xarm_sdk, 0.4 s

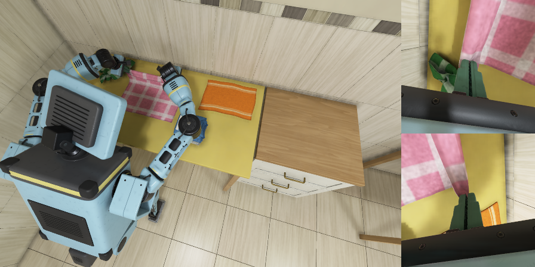R 736 -196 950, 50 -1 -87, 87 0 50, 2. L 735 150 946, 49 -1 -87, -87 1 -49, 1. Base. Camera 50 -520 1787, 41 12 -90, 26 -96 -1
right.set_servo_cartesian([736.0, -195.7, 949.5, 150.1, 0.5, 89.4])
right.set_gripper_position(14)
left.set_servo_cartesian([735.0, 150.1, 945.6, -150.8, -0.1, -90.5])
left.set_gripper_position(11)
base.move(0.0, 0.0, 0.0)

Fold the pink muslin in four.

right.set_servo_cartesian([688.0, -189.9, 948.1, 155.4, 0.5, 89.5])
right.set_gripper_position(0)
left.set_servo_cartesian([688.7, 157.4, 946.3, -156.1, 0.0, -90.4])
left.set_gripper_position(0)
